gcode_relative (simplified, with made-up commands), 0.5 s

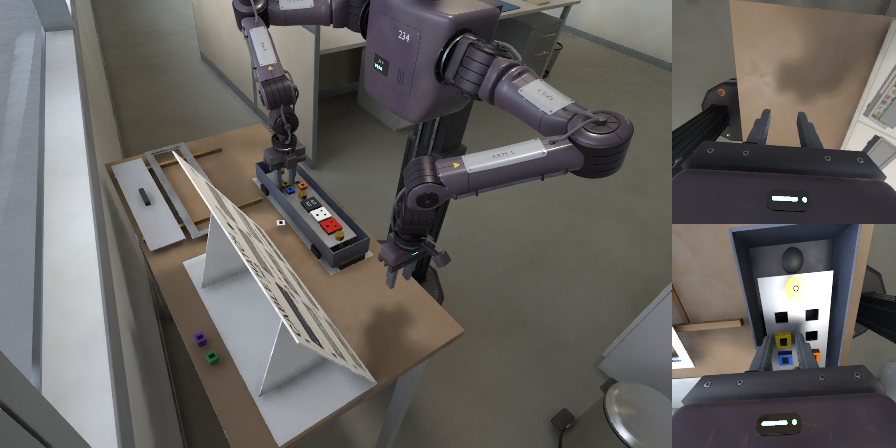R 383 -109 59, 0 -1 -100, -100 0 0, 32. L 348 368 94, 0 0 -100, 100 0 0, 38. Base. Camera 840 774 830, -43 -58 -69, -83 55 6

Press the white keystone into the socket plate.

T1 G91 G1 X26.8 Y40.5 Z46.7 A0.1 B0.1 C-8.1 S31.8
T2 G91 G1 X-0.2 Y-0.3 Z0.2
